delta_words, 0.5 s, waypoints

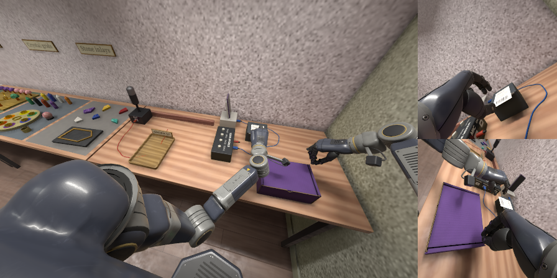R 448 482 354, -1 100 1, -74 -1 67, 0, tips 15 42 124, 21 51 125, 4 49 125, -12 51 122, -28 90 109. L 262 497 524, 18 67 72, -17 74 -65, 30, tips 15 -24 124, 23 -69 126, 6 -69 126, -10 -40 66, -21 -39 59. Base. Head 30 44. Camera 627, 0 70 71, 100 0 0

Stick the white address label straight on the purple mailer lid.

R right 0 open 1t501503499i500497499m500500500r500501500l500500500 L right 6 down 45 away 24 tipaway 0 open 1t500500500i500500500m500500500r500500500l500500500 B500500500
